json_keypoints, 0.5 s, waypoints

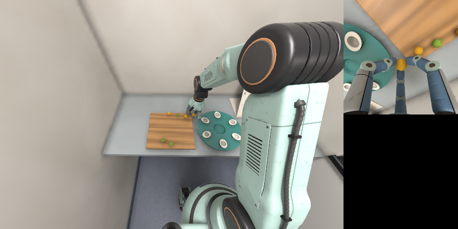R 471 67 44, 1 1 -100, 93 36 1, 21, tips 0 -18 146, 17 10 146, -16 9 146. Base. Head 0 54. Camera 42 210 642, 58 0 -81, 0 -100 0
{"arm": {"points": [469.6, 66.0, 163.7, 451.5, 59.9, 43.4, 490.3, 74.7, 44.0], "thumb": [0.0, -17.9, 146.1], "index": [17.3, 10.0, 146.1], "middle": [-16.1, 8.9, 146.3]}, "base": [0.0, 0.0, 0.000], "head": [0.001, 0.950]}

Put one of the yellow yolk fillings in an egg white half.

{"arm": {"points": [466.3, -19.6, 142.8, 455.1, -23.4, 22.7, 480.4, -15.7, 23.0], "thumb": [0.0, -13.8, 144.7], "index": [10.9, 6.5, 143.2], "middle": [-8.9, 5.7, 143.1]}, "base": [-0.2, -0.1, 0.000], "head": [-0.002, 0.950]}
